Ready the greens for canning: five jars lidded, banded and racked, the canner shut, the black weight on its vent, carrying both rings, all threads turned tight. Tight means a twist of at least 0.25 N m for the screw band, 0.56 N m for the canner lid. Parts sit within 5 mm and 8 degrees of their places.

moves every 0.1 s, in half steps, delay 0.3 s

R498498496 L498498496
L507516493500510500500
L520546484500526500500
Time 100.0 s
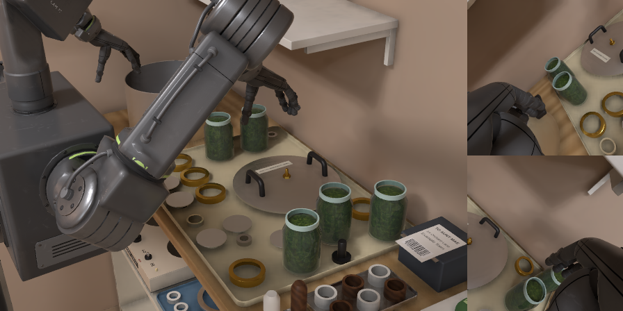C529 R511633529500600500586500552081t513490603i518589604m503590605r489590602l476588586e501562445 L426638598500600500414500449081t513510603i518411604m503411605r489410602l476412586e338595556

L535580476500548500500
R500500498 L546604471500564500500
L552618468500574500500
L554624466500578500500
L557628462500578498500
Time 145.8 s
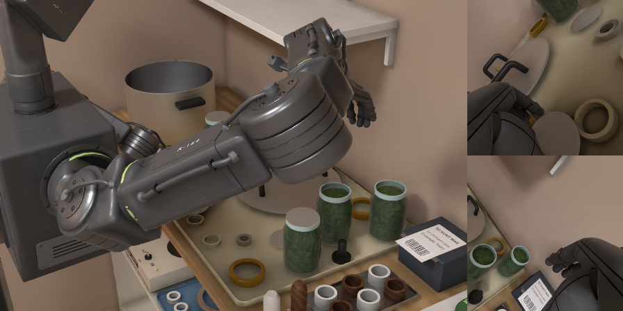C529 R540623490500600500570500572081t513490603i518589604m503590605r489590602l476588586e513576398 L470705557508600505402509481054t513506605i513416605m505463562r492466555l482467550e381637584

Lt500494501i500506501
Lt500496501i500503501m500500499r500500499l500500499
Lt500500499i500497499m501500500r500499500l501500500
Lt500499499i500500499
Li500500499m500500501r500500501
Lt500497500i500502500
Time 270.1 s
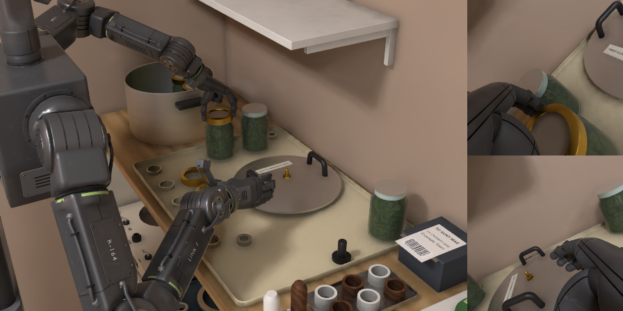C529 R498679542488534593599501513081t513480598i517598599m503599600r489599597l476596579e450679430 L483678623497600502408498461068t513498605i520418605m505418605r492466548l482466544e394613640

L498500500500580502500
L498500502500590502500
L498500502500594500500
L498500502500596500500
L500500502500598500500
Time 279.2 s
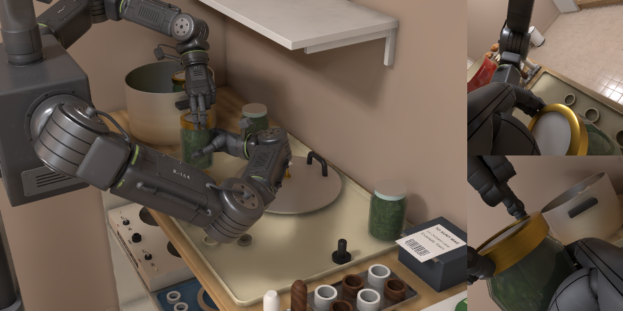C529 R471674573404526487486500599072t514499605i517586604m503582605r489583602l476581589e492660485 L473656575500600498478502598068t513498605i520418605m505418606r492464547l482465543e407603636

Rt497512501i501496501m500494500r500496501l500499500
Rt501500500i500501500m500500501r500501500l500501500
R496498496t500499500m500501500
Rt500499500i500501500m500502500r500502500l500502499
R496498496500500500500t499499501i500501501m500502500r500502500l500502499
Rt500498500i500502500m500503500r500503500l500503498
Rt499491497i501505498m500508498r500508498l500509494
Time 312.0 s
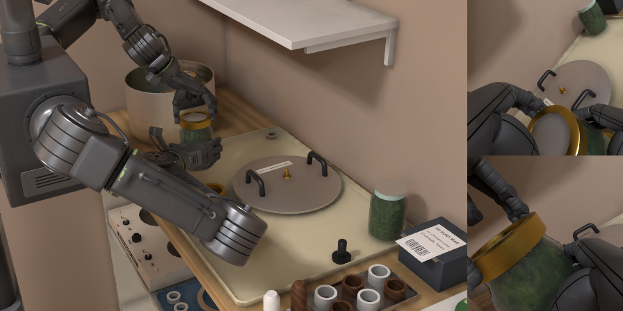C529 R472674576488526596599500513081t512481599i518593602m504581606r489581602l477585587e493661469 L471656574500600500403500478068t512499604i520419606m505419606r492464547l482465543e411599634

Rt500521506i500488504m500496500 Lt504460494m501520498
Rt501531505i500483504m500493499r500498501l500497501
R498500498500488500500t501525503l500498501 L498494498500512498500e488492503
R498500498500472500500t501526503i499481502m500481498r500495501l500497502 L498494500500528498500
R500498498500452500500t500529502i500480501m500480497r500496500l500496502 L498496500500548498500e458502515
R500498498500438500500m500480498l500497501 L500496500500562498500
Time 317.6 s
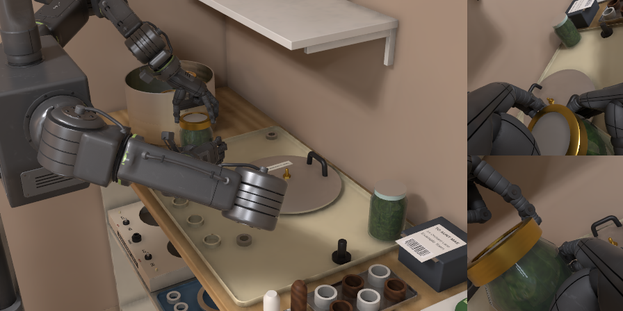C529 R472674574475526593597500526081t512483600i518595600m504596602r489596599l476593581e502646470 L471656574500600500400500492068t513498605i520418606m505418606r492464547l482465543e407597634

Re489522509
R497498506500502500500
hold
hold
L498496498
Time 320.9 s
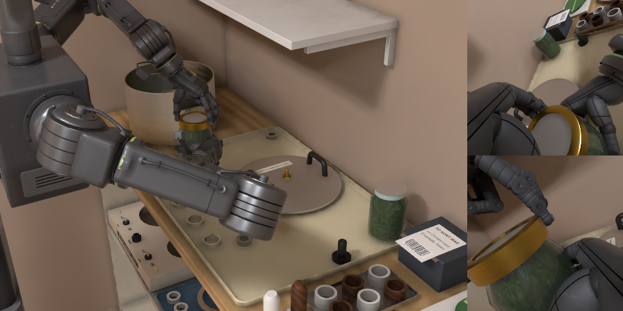C529 R471674576440524576578500562076t514494604i516586605m503578605r489579603l477579590e502644460 L472656574499600501405498532068t513500605i520419606m505420606r492464547l482465543e400597637

R501502494498420498500e485542559 L504498498498580498500
R499500494502422498500 L504496498498580498500t499459493
R498498496502424500500t495524502m500491500l499502499 L502494498498576498500
R496496496502432498500 L502494498498570500500
R496496496502442498500 L500494498498558500500t498462493i498521501m500520497e535518492
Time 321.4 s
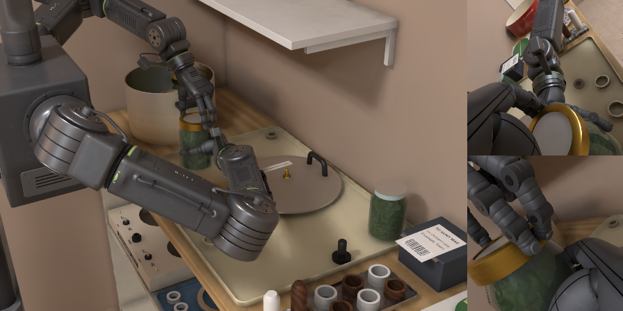C529 R470674574409526532533501594077t515493604i516588604m504578605r489578603l477578590e498654466 L472657574500600501436499577068t516499605i521418606m505419606r492464547l482465543e401602637

R495496493502458498500t494524501r500495500l500502499 L498494498500544500500
R495496493502474498500 L498494498
Lt496463494m500522498
hold
Lt493463493m501521498
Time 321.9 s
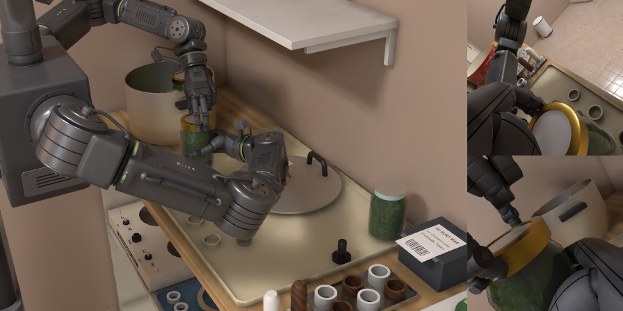C529 R470674573403525493493501600077t514494604i516588604m504578606r489579603l477579590e497653482 L473657574501600499473501596068t516497605i520416605m505417605r492464547l482465543e407606636

L498496498
Rt494519501i501489503 Lt492463493i500523502
R495500493500502498500t497508501i501495501m500496500r500498500l500501500
R495500493500504498500t500499500i501500500m500501500r500501500 Lt491463493m502521498
R495500493502506498500t500499500i500501500m500501500r500501500
Rt500498500m500501500r500502500l500502499
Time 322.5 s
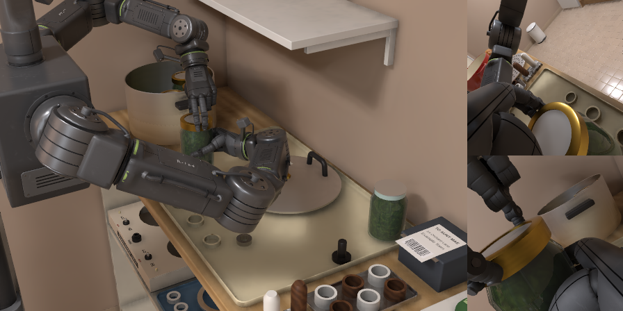C529 R470674573404525491491501600078t514494604i516590604m504579606r489579603l477579590e497653482 L473657574501600500475500597068t517497605i520416605m504417605r492464547l482465543e407605636

Rt500498500i500502499m500501500r500502500l500502499
Rt500496499i501503497m500504500r500504500l500504498
Rt499492497i502511493m499513498r500511498l500511493 Lt501464494i497521502m499523498
R496498496t499489495i502515488m499518494r500519493l500511493
R512494497i502515488m499513494e505488509 L498494498500502500500t505463494i497520501
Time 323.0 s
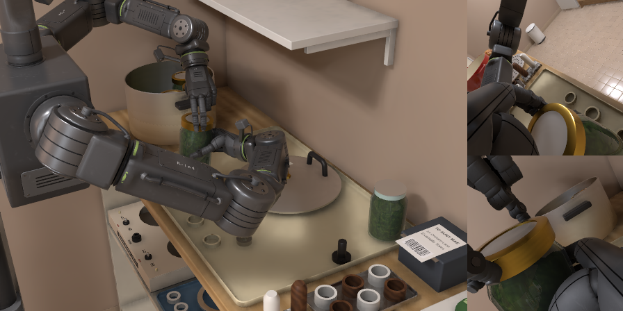C529 R470674573404526494493500600081t514491603i516592603m504584606r489584602l477582589e497654481 L473657574500600500476500597067t508497605i522417606m507417605r492464547l482465543e407606636

R534488500500498500500t499495497i501509492m500505496r500507496l499507495
R563480497500506500500t499499499i500500501 Lt507462494
R584476492500520500500i499494506r500498501
R584484472498540498500i499492507 L493486511502494500500t508462494m499521498
R573496446498556498500i500493505e500510383 L484474530502486500500
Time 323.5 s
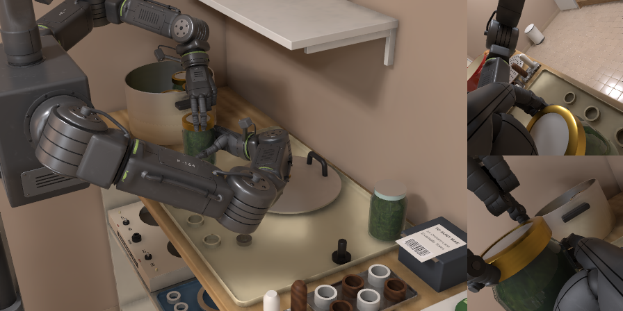C529 R475673573404526494493500600081t513480598i518609590m503599600r489600596l476595580e498652482 L473657574500600500477500597068t508498604i522418606m507417605r492464547l482465543e407606636

R553508424496568496500i500494504 L475456559502472500500
R539516412497574494500 L466444585500462500500
R531520409497576494500 L457434612500448500500
R529522411497576494500 L448430633500438500500e370498513
R528522413499574494500 L444430648500428500500e367502504
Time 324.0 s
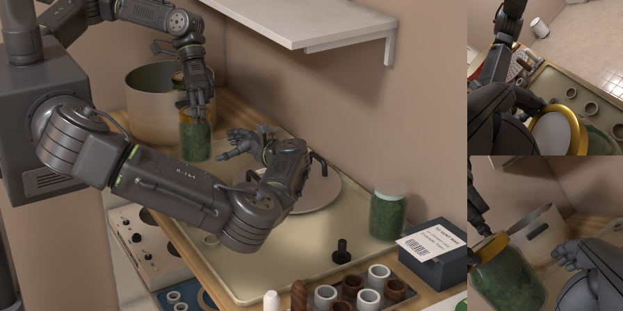C529 R489672564409528529530501595081t512481598i518598598m503599600r489599597l476596579e498652459 L471652583500600500465500594068t513498605i521418606m506418605r492464547l482465543e398605639

R526522415498574496500 L443434654500424500500
R524520420498566496500 L443440656500418500500
R520518430498558496500 L443446656500416500500
R516512452498540498500 L441456656502414502500t504461493i497520501
R507506473 L441464656502412502500
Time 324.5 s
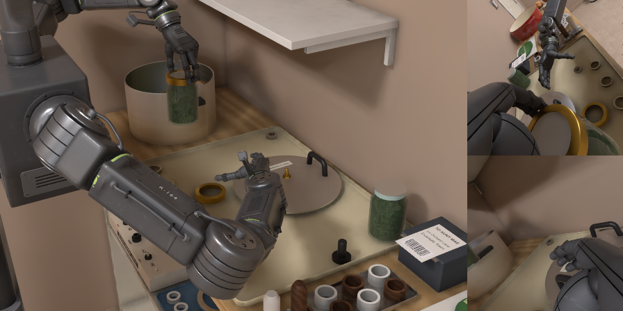C529 R496677548436533570574501567081t512480598i517598599m503599600r489599597l476596579e489647431 L460640612501600500426501567068t513498605i521418606m506418605r492464547l482465543e372606640

L441472658502412500500
R500500496500502500500 L443478660500412500500
L440486664500414500500
L440494664502416500500
L441504658502422500500
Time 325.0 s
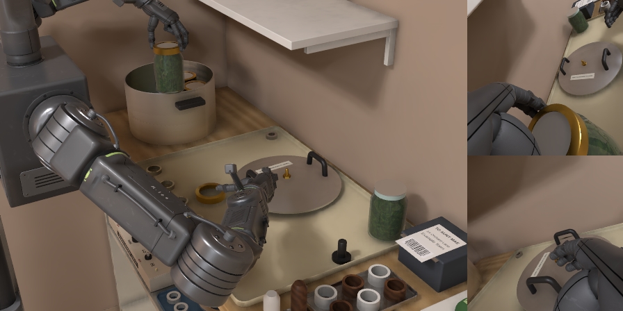C529 R498679543450534579585500553081t512480598i517598599m503599600r489599597l476596579e487643425 L449633644500600500401500513068t515499605i520418606m505418606r492464547l482465543e357612637

L444510648502428500500
L453512627502440500500
L462512602504452500500t501461493
L474508565504468500500
L486502533
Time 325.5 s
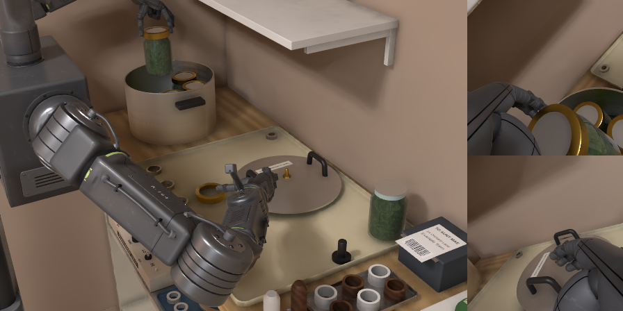C529 R498679543450534579585500553081t512480598i517598599m503599600r489599597l476596579e487643425 L438635675500600499408500461068t515499605i520418606m505418606r492464547l482465543e353614636

hold
L500492500
hold
hold
hold
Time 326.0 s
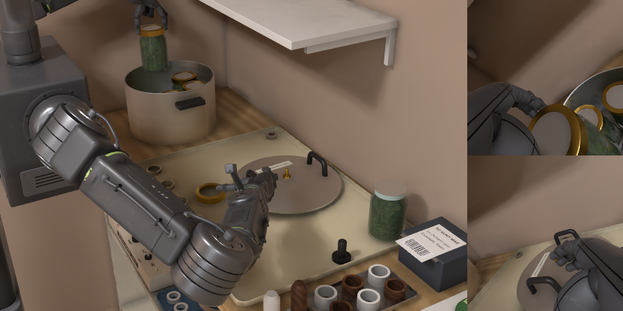C529 R498679543450534579585500553081t512480598i517598599m503599600r489599597l476596579e487643425 L435637684500600500414500448068t514498605i520418606m505418606r492464547l482465543e354614636

R498498496
hold
hold
L494502499504498504500
L490514503507498507500
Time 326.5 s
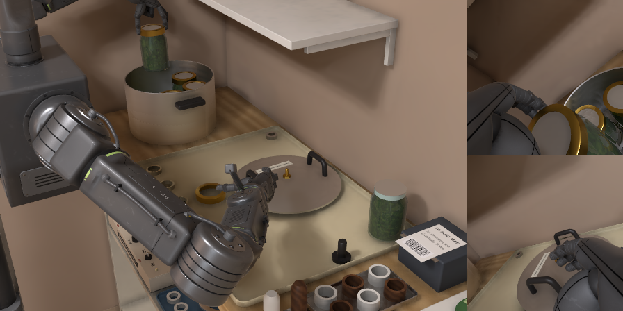C529 R498679543450534579585500553081t512480598i517598599m503599600r489599597l476596579e487643425 L435637685500600500414500448068t514498605i520418606m505418606r492464547l482465543e354614636

L487536507507494507500t501461493
L485554508505492505500
L489574505502488502500
L492586501500486500500
L496594496500486500500
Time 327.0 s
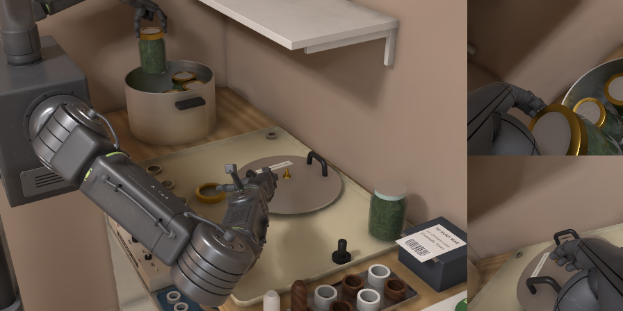C529 R498679543450534579585500553081t512480598i517598599m503599600r489599597l476596579e487643425 L434643686497600503416499446068t513498605i520418606m505418606r492464547l482465543e353615635

L498594496500486500500
L498588496500488500500
L498578496
L499568494
L499556494
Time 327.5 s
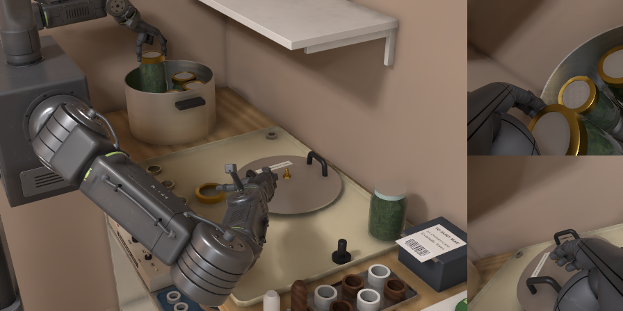C529 R498679543450534579585500553081t512480598i517598599m503599600r489599597l476596579e487643425 L433662687496600503421498438068t513498605i520418606m505418606r492464547l482465543e351617635

L499546494
L498534496
L498518496
hold
hold
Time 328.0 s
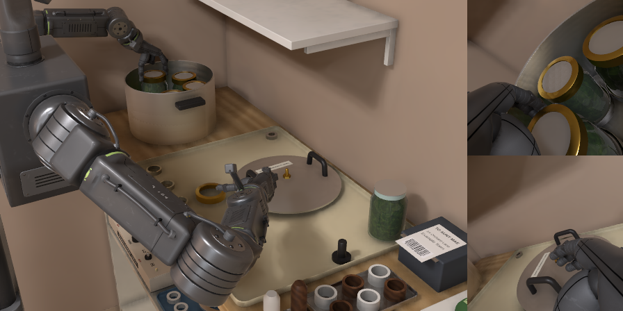C529 R498679543450534579585500553081t512480598i517598599m503599600r489599597l476596579e487643425 L433675687496600503422498437068t513498605i520418606m505418606r492464547l482465543e352618635

L498494496
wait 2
L498496498502504500500t500480499i499510501m500510499
L498496498502506500500t500501500i500501500m500501500
L498496498500506500500i500499500m500499500
R498494498 L498492496500504500500t500501500i500498500m500498500
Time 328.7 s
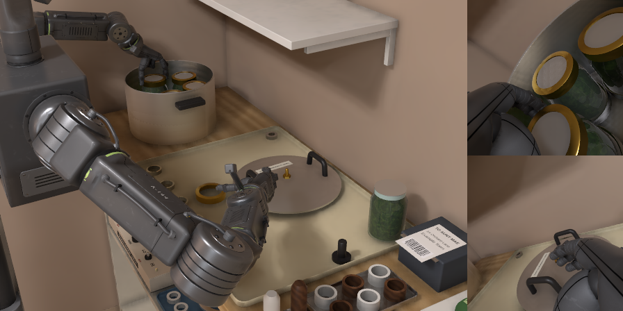C529 R498679543450534579585500553081t512480598i517598599m503599600r489599597l476596579e487643425 L433677687496600503422499438068t513499605i520418606m505418605r492464547l482465543e352618635

R500470498 L498474496500498500500t500500501i500498500m500497500
R500438498 L496452496500494500500t500501500i500498500m500497500
R500406496 L479428487t500503500i500497500m500497500
R500390496 L457414475500496500500t500505499i500499500m500499500r500501502l500501502
R500390496 L432410462r500502503l500501503e434514462
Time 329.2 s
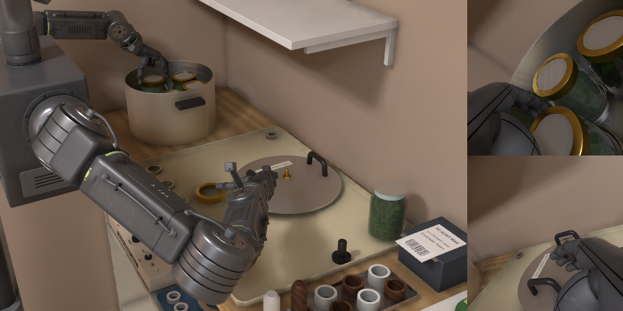C529 R498675543449534579584500554081t512480598i517598599m503599600r489599597l476596579e488639425 L433673687496600504421499439075t513502605i521415605m505415605r492464547l482465543e351618635

R498402496 L415410454i499501500m500501500r500502506l500502505e425522455
R500432496 L405416448t500501500r500500504e424526449
R500462496 L404422446r500500502l500500502e432530448
L411432449r500500502l501500501e441522451
L425442457l501500501e449506456
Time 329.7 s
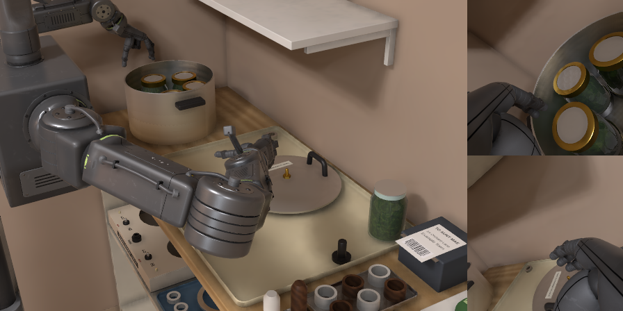C529 R499656542450534579585500553081t512480598i517598599m503599600r489599597l476596579e492620425 L420656680497600504422500437080t513507604i520415606m505414605r492466552l482467547e339620628

L449462470
Lr500500502l500500501
L489492493l500500501
hold
hold
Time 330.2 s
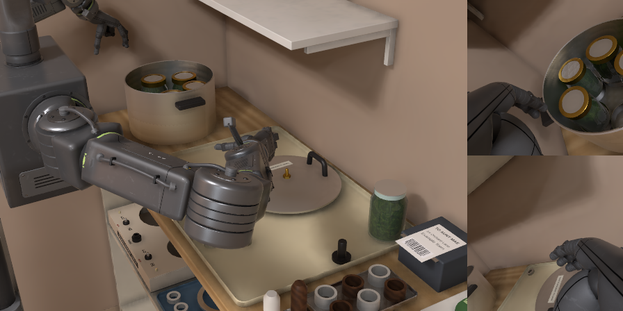C529 R499654542450534579585500553081t512480598i517598599m503599600r489599597l476596579e492618424 L407646673496600504422500437080t513507604i520415605m505414605r492466554l482467549e329622620

R498498498
B500497498
B501488494
B503475487
B505461481
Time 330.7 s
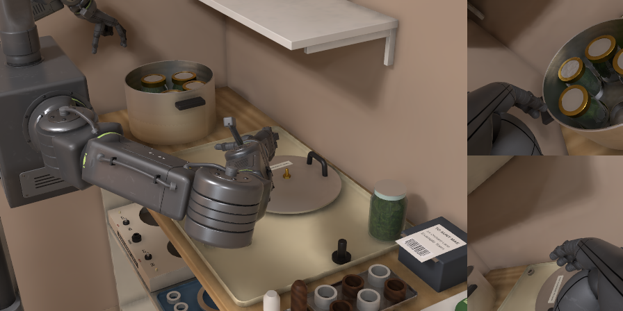C529 R499654542450534579585500553081t512480598i517598599m503599600r489599597l476596579e492618424 L407646673496600503422499437080t513507604i520415605m505414605r492466555l482467550e329622619

B506450475
B506442471
B506437468
B506436467
B506438468
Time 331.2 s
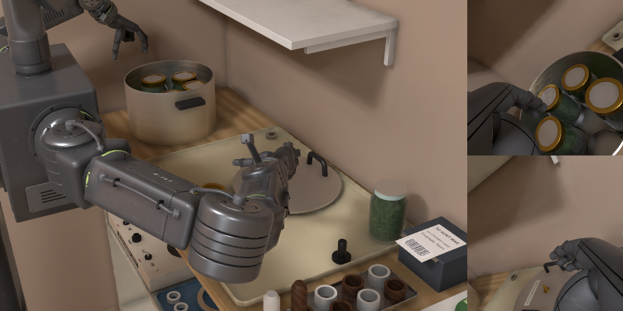C529 R513654516456534583588501547081t512480598i517598599m503599600r489599597l476596579e496619398 L431646653496600504418499443080t513507604i520415605m505414605r492466555l482467550e349622606

B505442471
B505450475
B504460479
B503473485
B501486493
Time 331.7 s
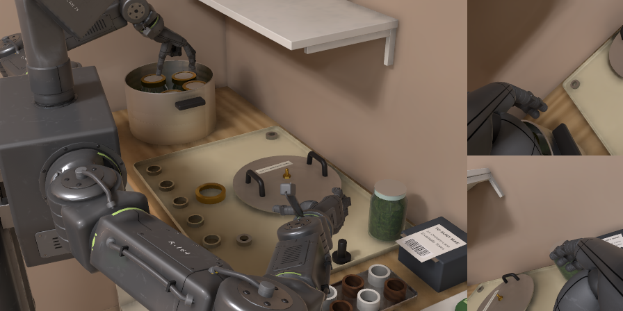C529 R529654475465534587593500537081t512480598i517598599m503599600r489599597l476596579e500618361 L462645620496600504412499453080t513507604i520415605m505414605r492466555l482467550e376622583

hold
hold
hold
hold
hold
